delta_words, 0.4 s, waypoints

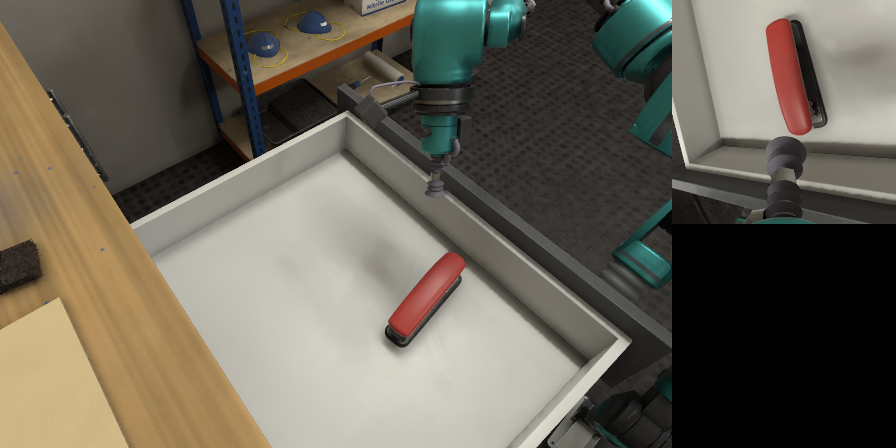R 119 413 350, 2 85 -52, -62 42 66, 40. Camera 1341, 0 80 59, 100 0 0

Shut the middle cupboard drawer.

R left 15 up 39 away 90 tipaway 1 cw 11 tipleft 4
